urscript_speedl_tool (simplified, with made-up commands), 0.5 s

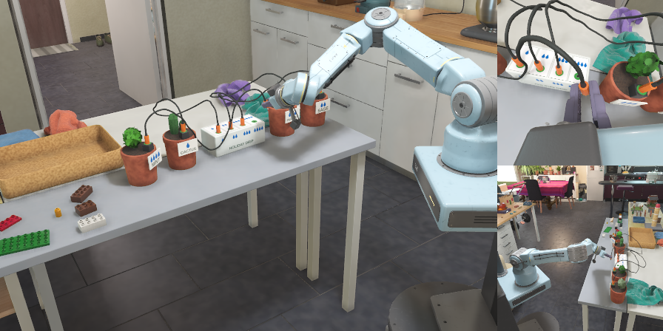R 34 568 1507, -56 47 68, 61 -33 72, 12. Base. Camera 1484, -2 46 89, 100 4 0

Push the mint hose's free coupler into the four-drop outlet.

speedl(in_tool([0.024, -0.001, 0.061, -0.14, 0.07, 0.66]), a=5)
rq_move(255)
set_base([0.000, 0.000, 0.000])
